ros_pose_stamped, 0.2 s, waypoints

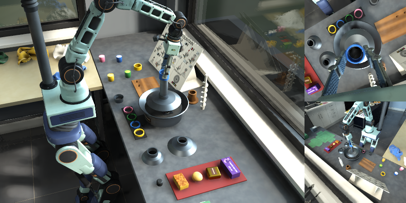R 480 -33 1053, -21 5 -98, 24 97 0, 51. Base. Camera -76 -1336 1971, 28 74 -62, 94 -35 0
pose: {position: {x: 0.4801, y: -0.0334, z: 1.0530}, orientation: {x: -0.122, y: -0.987, z: -0.013, w: 0.106}}
gripper: {position: 0.0509}
base: {forward: 0.0000, left: 0.0000, turn_left: 0.000}

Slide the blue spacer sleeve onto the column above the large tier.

pose: {position: {x: 0.4797, y: -0.0333, z: 1.0138}, orientation: {x: -0.122, y: -0.987, z: -0.013, w: 0.106}}
gripper: {position: 0.0452}
base: {forward: 0.0001, left: 0.0001, turn_left: 0.000}
